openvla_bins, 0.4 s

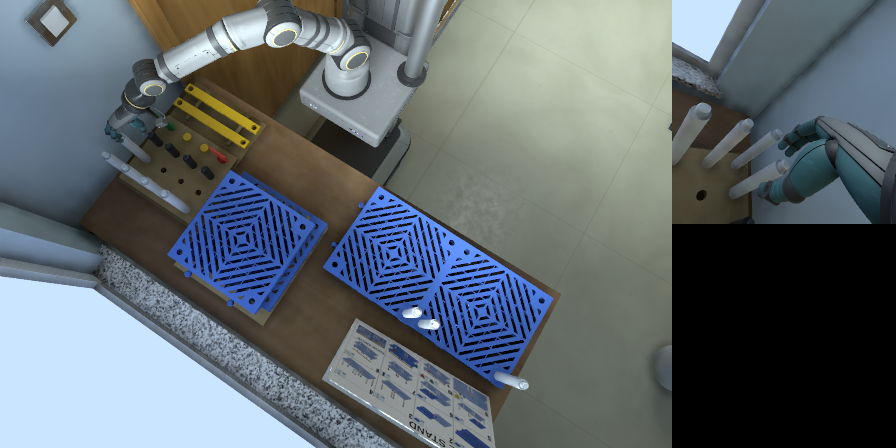R -532 -231 1118, -11 28 95, -93 30 -20, 46, tips 13 10 105, 18 68 106, 4 68 105. Base. Camera 1264, -1 -22 -98

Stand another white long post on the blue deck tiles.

103 125 150 131 130 138 144 128 128 128 128 128 128 128 128 128 128 128 128
